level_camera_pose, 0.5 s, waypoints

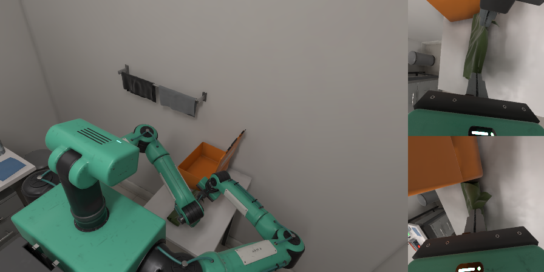R 79 976 766, -36 90 24, 75 43 -50, 2. L 4 973 652, -15 84 51, 74 44 -50, 2. Base. Camera 1063, 6 61 79, 99 -10 0
R520744442464590524575543450002 L501743413485584551574544450002 B500500500

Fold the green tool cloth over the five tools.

R523750439455584531570554454003 L505750411476578557569555453003
